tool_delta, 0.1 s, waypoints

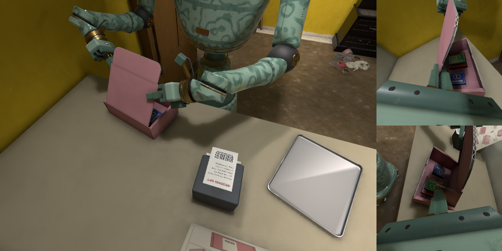R -269 412 547, 51 66 -56, -12 -58 -80, 0. L -128 394 405, -88 40 28, 48 60 64, 5. Base. Camera 546, -3 81 59, 100 3 0

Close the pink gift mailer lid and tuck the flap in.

R495475516481488477501 L496531505513499527495 B500500500
